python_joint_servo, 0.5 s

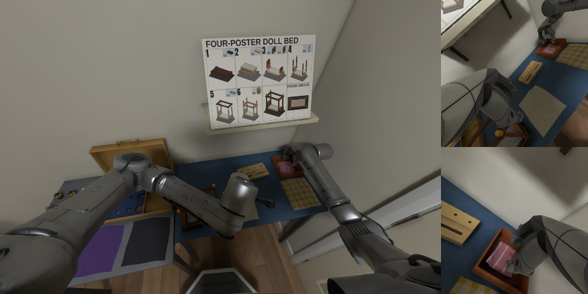R joints 17 33 -6 84 34 -59 0, 672 -451 95, 4 0 -100, 99 12 4, 41, tips 14 22 134, 26 79 136, 7 79 135, -11 43 71. L joints 62 16 -90 128 23 -106 107, 414 -105 232, -1 0 -100, -98 20 1, 32, tips 15 -26 134, 26 -75 135, 6 -75 135, -11 -43 72. Torso joints 863. Base. Head -4 45. Camera 137 -8 784, 70 -5 -71, -7 -100 0
right.servo_j([0.302, 0.579, -0.106, 1.473, 0.597, -1.030, 0.008])
right.gripper.move(0.041)
right.move_thumb(0.014, 0.022, 0.134)
right.move_index(0.026, 0.079, 0.136)
right.move_middle(0.007, 0.079, 0.135)
right.move_ring(-0.011, 0.043, 0.071)
left.servo_j([1.083, 0.277, -1.570, 2.238, 0.393, -1.852, 1.860])
left.gripper.move(0.032)
left.move_thumb(0.015, -0.026, 0.134)
left.move_index(0.026, -0.075, 0.135)
left.move_middle(0.006, -0.075, 0.135)
left.move_ring(-0.011, -0.043, 0.072)
torso.move(0.863)
base.move(0.000, 0.000, 0.000)
head.move(-0.069, 0.785)

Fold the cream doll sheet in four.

right.servo_j([0.213, 0.542, -0.101, 1.636, 0.545, -1.100, 0.053])
right.gripper.move(0.038)
right.move_thumb(0.014, 0.023, 0.134)
right.move_index(0.026, 0.077, 0.136)
right.move_middle(0.007, 0.077, 0.135)
left.servo_j([1.083, 0.277, -1.571, 2.239, 0.392, -1.853, 1.860])
left.gripper.move(0.033)
left.move_thumb(0.014, -0.026, 0.134)
left.move_index(0.026, -0.076, 0.135)
